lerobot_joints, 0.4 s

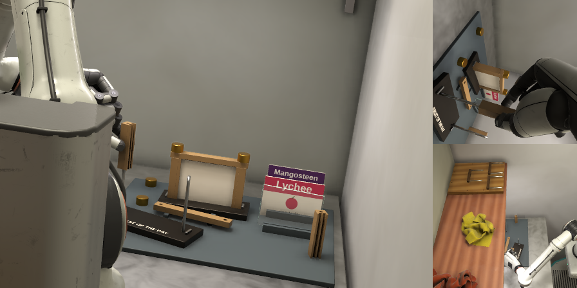R joints -36 30 96 -99 104 22, 592 87 170, -23 -86 -46, 96 -27 1, 0, tips 21 64 177, 22 101 177, 9 64 89, -14 61 80, -32 59 72. Torso joints 522. Base. Camera -702 -247 563, 96 11 -27, 14 -98 12
{"j1.pos": -35.8, "j2.pos": 30.0, "j3.pos": 95.7, "j4.pos": -99.1, "j5.pos": 103.8, "j6.pos": 22.3, "grip.pos": 0, "thumb_x.pos": 20.5, "thumb_y.pos": 64.1, "thumb_z.pos": 176.7, "index_x.pos": 22.1, "index_y.pos": 100.7, "index_z.pos": 177.3, "middle_x.pos": 9.4, "middle_y.pos": 63.9, "middle_z.pos": 89.4, "ring_x.pos": -14.2, "ring_y.pos": 60.7, "ring_z.pos": 79.8, "little_x.pos": -31.5, "little_y.pos": 59.1, "little_z.pos": 72.4, "t1.pos": 522.4, "forward.pos": 0.0, "left.pos": 0.0, "turn_left.pos": 0.0}

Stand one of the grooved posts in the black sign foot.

{"j1.pos": -35.9, "j2.pos": 34.1, "j3.pos": 97.0, "j4.pos": -98.2, "j5.pos": 101.0, "j6.pos": 28.5, "grip.pos": 0, "thumb_x.pos": 21.1, "thumb_y.pos": 68.6, "thumb_z.pos": 175.2, "index_x.pos": 22.2, "index_y.pos": 96.7, "index_z.pos": 176.8, "middle_x.pos": 9.5, "middle_y.pos": 64.1, "middle_z.pos": 89.6, "ring_x.pos": -14.5, "ring_y.pos": 61.1, "ring_z.pos": 79.9, "little_x.pos": -31.0, "little_y.pos": 59.1, "little_z.pos": 72.5, "t1.pos": 522.5, "forward.pos": 0.1, "left.pos": -0.1, "turn_left.pos": 0.0}
